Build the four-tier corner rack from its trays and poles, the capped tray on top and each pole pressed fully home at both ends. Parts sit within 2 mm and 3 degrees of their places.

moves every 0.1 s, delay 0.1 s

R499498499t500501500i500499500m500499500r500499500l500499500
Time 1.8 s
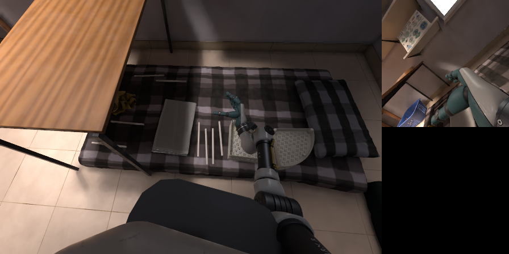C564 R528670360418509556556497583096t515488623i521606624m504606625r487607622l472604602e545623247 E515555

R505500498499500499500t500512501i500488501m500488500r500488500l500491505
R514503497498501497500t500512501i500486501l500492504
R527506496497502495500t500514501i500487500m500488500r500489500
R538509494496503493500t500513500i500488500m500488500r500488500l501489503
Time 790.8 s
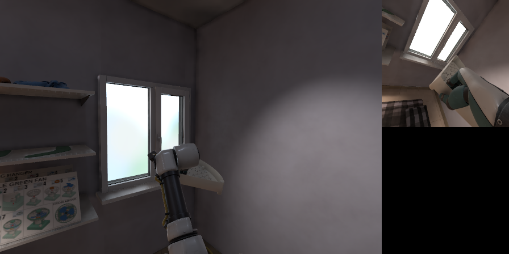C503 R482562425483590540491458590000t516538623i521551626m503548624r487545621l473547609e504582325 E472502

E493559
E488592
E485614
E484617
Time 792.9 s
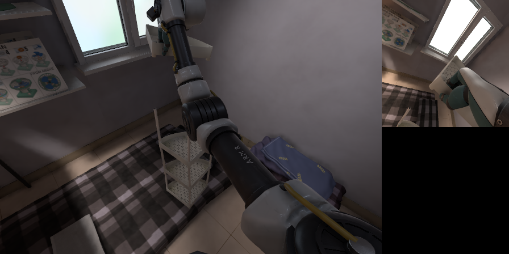C542 R478562424477596516453475584000t516538623i521550626m503548624r487545621l473547609e513569333 E467541

R531531490492483497500
R531532487492484498500
R531534484492484498500
R530535481492484498500
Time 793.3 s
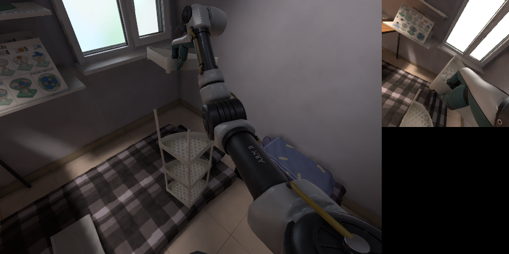C542 R491577420479598499433487573000t516538623i521550626m503548624r487545621l473547609e525573335 E467541

R529534479492484498500
R526534477492484499500
R523533477492486500500
R517530482494490500500
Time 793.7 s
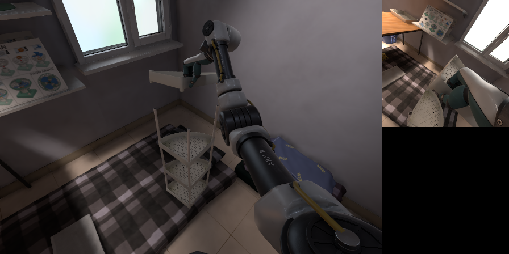C542 R502592411483597483418496557000t516538623i521550626m503548624r487545621l473547609e535578334 E467541

R511526487496493500500
R505522492
R502518495
R500509498
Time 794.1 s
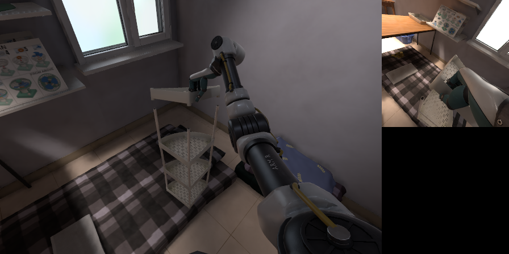C542 R506603407485596476413499550000t516538623i521551626m503548624r487546621l473547609e539583332 E467541

R500502498500499500500
hold
R499497498501500500500
hold
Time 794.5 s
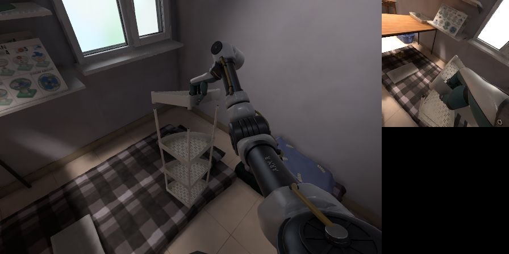C542 R506605407485596476413499549000t516538623i521550626m503548624r487546621l473547609e539583332 E467541

R500498498
R500498498
R500502498
R500506498501500501500
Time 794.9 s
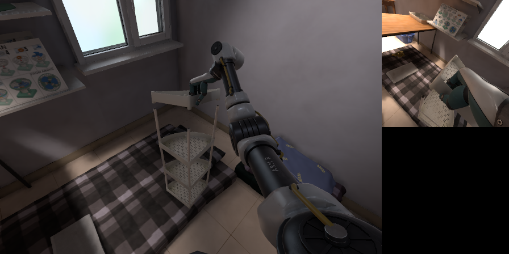C542 R506606407485596476413499550000t516538623i521550626m503548624r487546621l473547609e539583332 E467541

R501509498
R501509498
R500507498
R500504498
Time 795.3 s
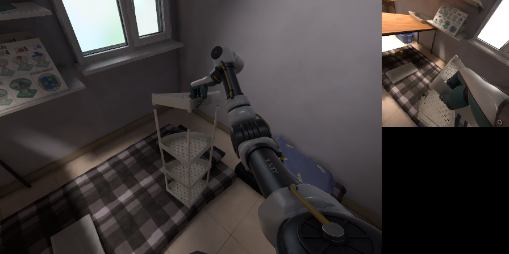C542 R507610406484596476413498550000t516538623i521550626m503548624r487546621l473547609e540585331 E467541

R500503498501500501500
R500502498
R500501497501501501500
R499500496
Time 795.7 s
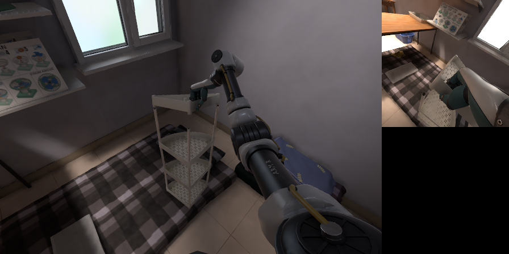C542 R507612407483596477413497550000t516538623i521551626m503548624r487546621l473547609e541587330 E467541

R499499496500501500500
R498498496500502500500
hold
R499498496
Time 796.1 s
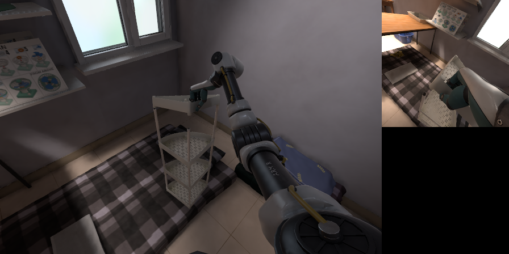C542 R506613406483596477415497552000t516538623i521550626m503548624r487546621l473547609e542589330 E467541

R500498497
R500499498
hold
R498498498
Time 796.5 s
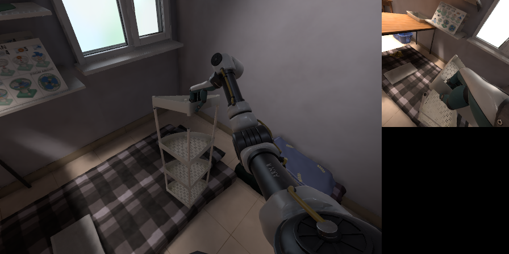C542 R506613405483596477415497552000t516538623i521550626m503548624r487546621l473547609e542589329 E467541

R498498498
R498499498501500499500
R499499497
R500498497
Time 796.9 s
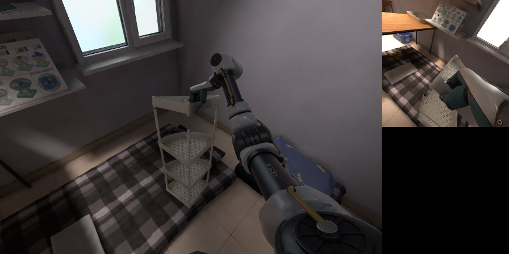C542 R506614405484596477415498552000t516538623i521551626m503548624r487546621l473547609e541589329 E467541

R501498497500499500500
R501498497500498500500
R501498497
R501498497501499500500
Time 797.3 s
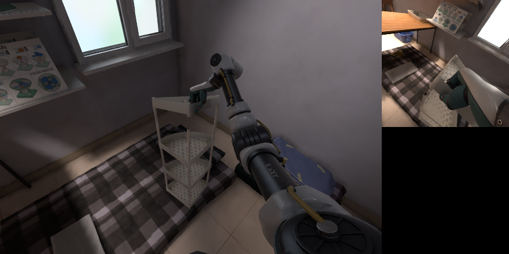C542 R506614405484596476414498551000t516538623i521551626m503548624r487546621l473547609e542589329 E467541

R501501495504499500500
R500504494506500500500
R500506493507500500500
R500506493508500501500
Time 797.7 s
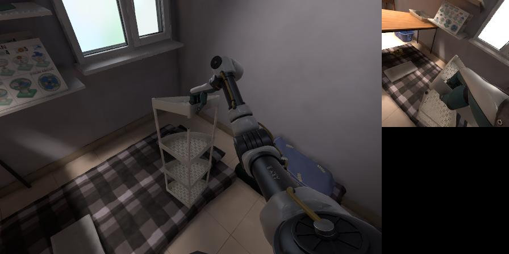C542 R507616404485597481413496550000t516538623i521550626m503548624r487546621l473547609e545594326 E467541

R500507493508500501500
R500507493508500501500
R501507494508500501500
R500508495508500501500
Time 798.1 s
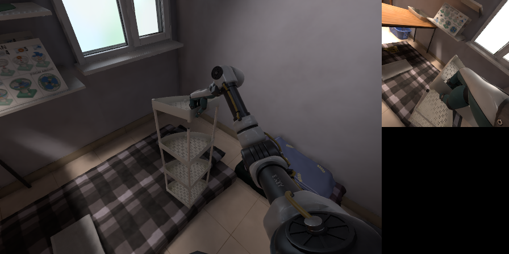C542 R507619402484598492413490549000t516538623i521550626m503548624r487546621l473547609e552600321 E467541

R500508496508500501500
R500507496508500501500
R500504497506500501500
hold
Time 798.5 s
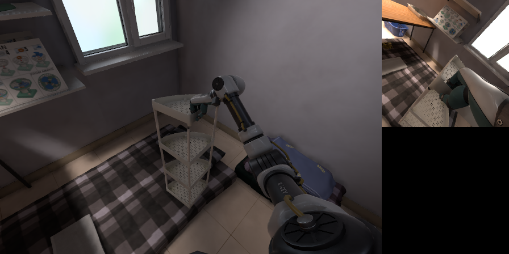C542 R507623401483599502414484548000t516538623i521550626m503548624r487546621l473547609e557604317 E467541

hold
hold
R498499498501501500500
R497501497502501500500
